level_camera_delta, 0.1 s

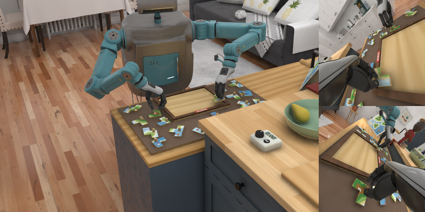R -70 908 1672, 0 100 0, 100 0 3, 18, tips 16 30 124, 24 64 125, 6 63 125. L 245 900 1742, 0 100 0, 49 0 87, 5, tips 15 -36 124, 24 -56 125, 7 -56 125. Base. Camera 968, -3 48 88, 100 6 0

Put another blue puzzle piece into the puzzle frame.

R500500500t500500500i499500500m500500500 L501510501501501500495t499496499i500501500m500502499
